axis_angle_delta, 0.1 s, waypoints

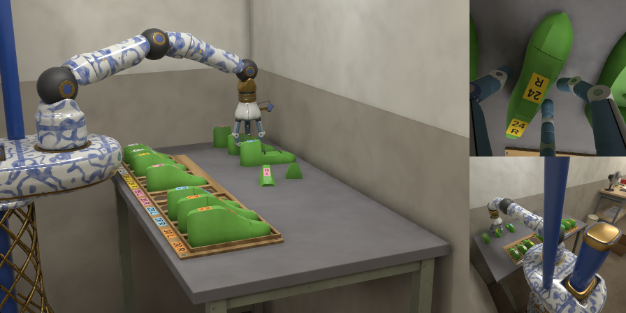R 678 123 886, 2 -1 -100, -33 -94 0, 53, tips 0 -58 146, 19 11 147, -20 11 147. Base. Camera -111 -1886 1456, 33 90 -27, 94 -35 -2

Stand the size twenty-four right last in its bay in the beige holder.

position: 0.0 -0.1 -0.8; rotation: 0.95 0.07 -0.29 0.6; gripper: 5.3; thumb: 0.0 0.0 0.0; index: 0.0 0.1 0.0; middle: -0.1 -0.1 0.0
base: 0.0 0.0 0.0
